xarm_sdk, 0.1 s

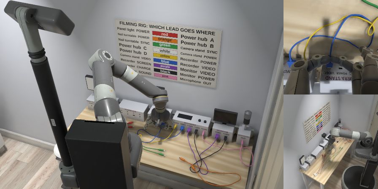R 562 -140 46, 19 1 -98, 17 98 5, 0, tips 0 -13 158, 30 96 176, 0 8 160, -30 95 176. Base. Camera -809 -318 1312, 79 17 -59, 16 -99 -6
arm.set_servo_cartesian([562.4, -140.1, 45.6, 177.4, 10.5, 169.8])
arm.set_gripper_position(0)
arm.move_thumb(0.0, -13.4, 158.3)
arm.move_index(30.3, 95.8, 175.9)
arm.move_middle(0.0, 7.8, 160.3)
arm.move_ring(-30.3, 95.5, 176.0)
base.move(0.0, 0.0, 0.0)

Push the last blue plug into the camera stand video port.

arm.set_servo_cartesian([566.0, -141.0, 43.5, 177.4, 10.5, 169.8])
arm.move_thumb(0.0, -9.2, 156.0)
arm.move_index(30.3, 94.2, 176.2)
arm.move_middle(0.0, 1.1, 156.9)
arm.move_ring(-30.3, 95.0, 176.2)
